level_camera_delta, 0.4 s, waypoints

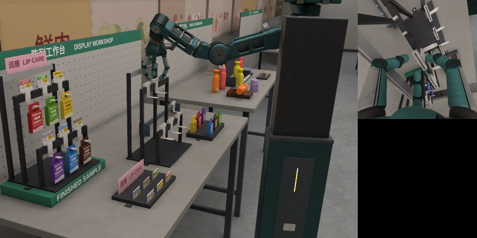R -97 344 1617, -6 100 5, 16 5 -99, 42, tips 0 -30 152, 25 15 152, -25 15 152. Base. Camera 700, 1 32 95, 100 -3 0

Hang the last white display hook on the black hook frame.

R555486550509488512501t500499500i501501500m500501500 B500500500
